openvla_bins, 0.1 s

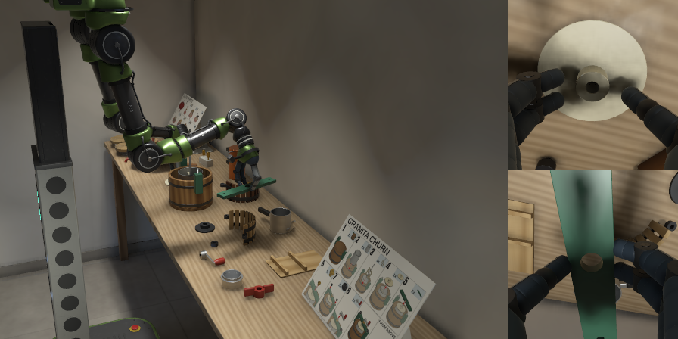R -24 56 1913, -2 94 34, -66 -27 70, 34, tips 0 -27 145, 12 24 146, -12 24 146. L -378 27 2565, -2 94 34, -55 -30 78, 50, tips 0 34 145, 12 -33 146, -12 -33 146. Base. Camera 1753, 2 -94 -34

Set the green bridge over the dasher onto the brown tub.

128 128 128 128 128 128 40 128 128 128 128 128 128 128 128 128 128 130 128 128 128 128 102 128 128 128 128 128 128 128 128 128 128 128 128
